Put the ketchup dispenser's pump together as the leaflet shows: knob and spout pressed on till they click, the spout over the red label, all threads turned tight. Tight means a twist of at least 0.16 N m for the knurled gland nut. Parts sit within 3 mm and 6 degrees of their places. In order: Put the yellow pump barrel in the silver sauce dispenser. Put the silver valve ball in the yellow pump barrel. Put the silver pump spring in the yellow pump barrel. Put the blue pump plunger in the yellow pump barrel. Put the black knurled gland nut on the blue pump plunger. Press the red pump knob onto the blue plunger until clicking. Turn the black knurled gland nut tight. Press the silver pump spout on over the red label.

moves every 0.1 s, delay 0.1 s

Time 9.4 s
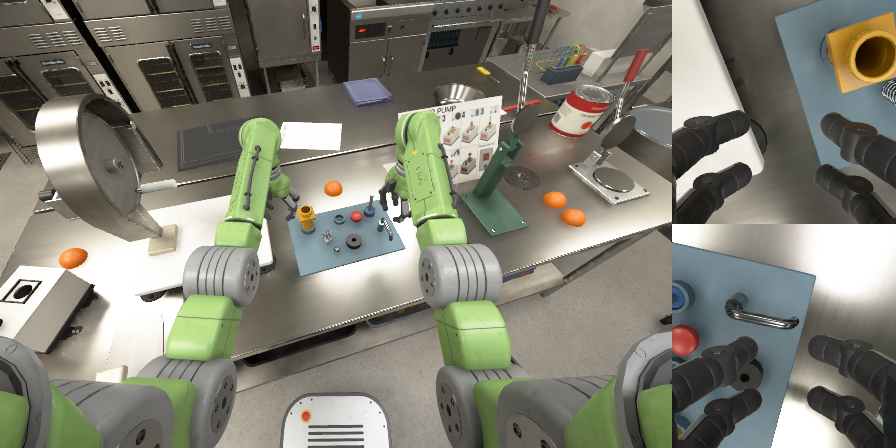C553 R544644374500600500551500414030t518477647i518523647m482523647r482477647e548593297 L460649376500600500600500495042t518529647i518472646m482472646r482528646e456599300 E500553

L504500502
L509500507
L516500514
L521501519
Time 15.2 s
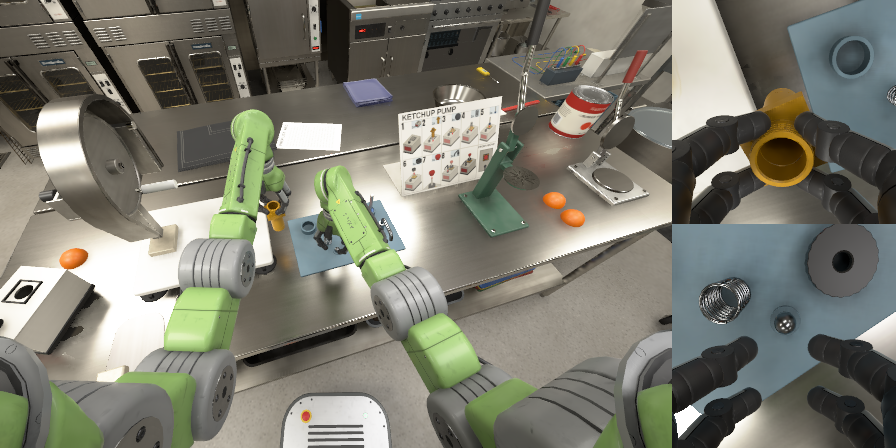C553 R501671363500600500594500467030t518477647i518523647m482523647r482477647e532605291 L456646379500600500600500495013t519513646i518484646m482483646r482514646e455597302 E500553

R501499499
hold
hold
R501504499
R501510499
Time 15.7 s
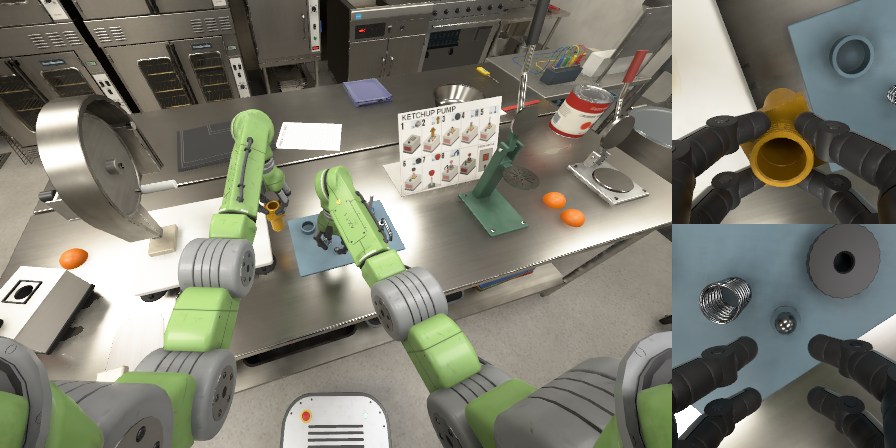C553 R500671363500600500595500468030t518477647i518523647m482523647r482477647e531605291 L456646379500600500600500495013t519513646i518484646m482483646r482514646e454596302 E500553

R502516498
R501521498
R501521499
R501517499
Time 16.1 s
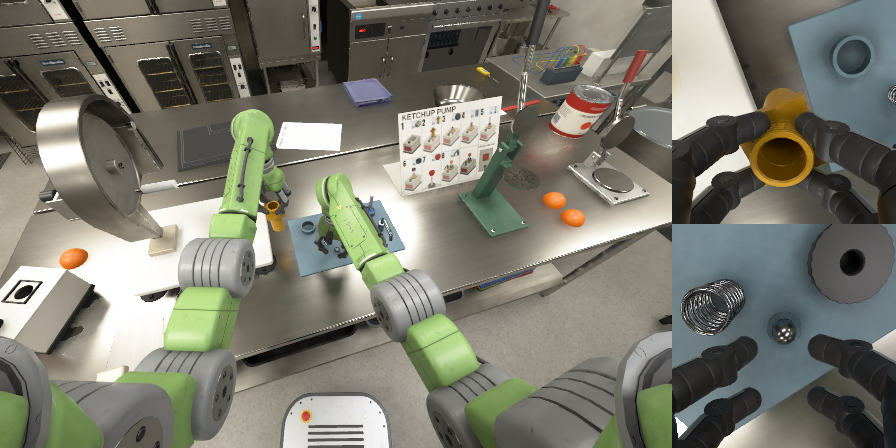C553 R501678363500600500595500467030t518477647i518523647m482523647r482477647e531608292 L456646379500600500600500495013t519513646i518484646m482483646r482514646e454596302 E500553

R501512499
R501508498
hold
hold
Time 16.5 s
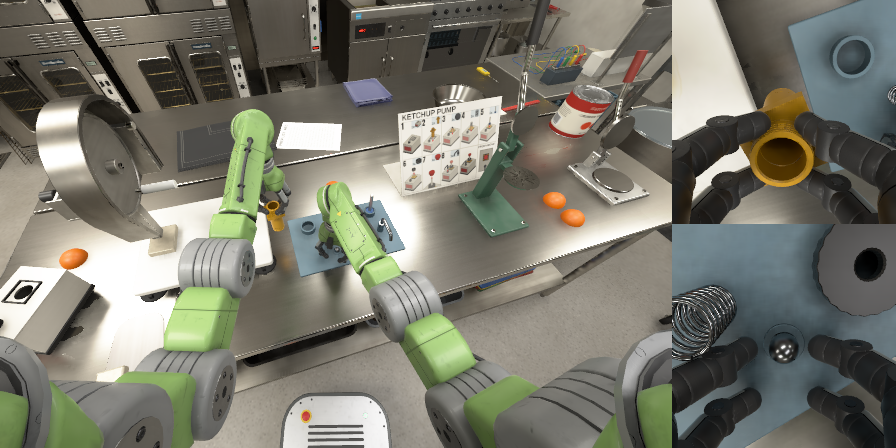C553 R501684363500600500595500468030t518477647i518523647m482523647r482477647e531610292 L456646379500600500600500495013t519513646i518484646m482483646r482514646e454596302 E500553

R500499499
hold
Rt500503500i500497500m500497500r500504500 Lr500487495
Rt500505500i500494500m500494500r500506500
Rt500505500
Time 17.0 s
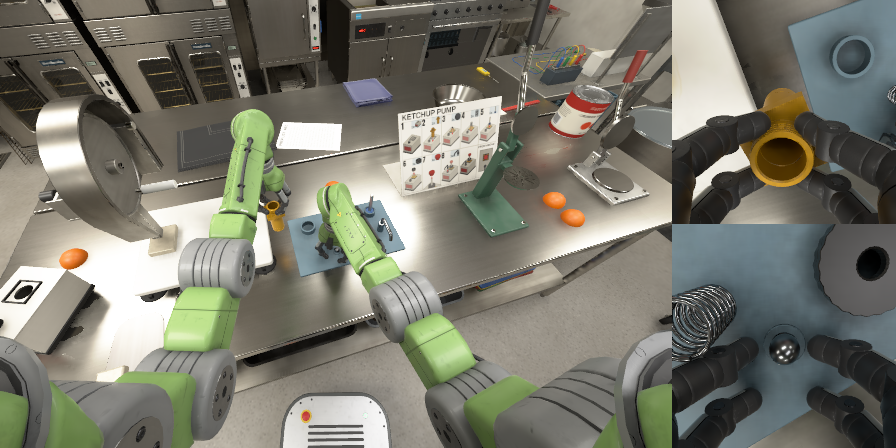C553 R501684363500600500595500468027t518478647i518522647m482522647r482478647e531610292 L456646379500600500600500495013t519513646i518484646m482483646r482514646e454596302 E500553

Rt500505500i500494500m500494500r500506500
Rt500505500i500494500m500494500r500506500
Rt500505500i500499500m500494500r500506500
Rt500500499i500500499m500494500r500506500
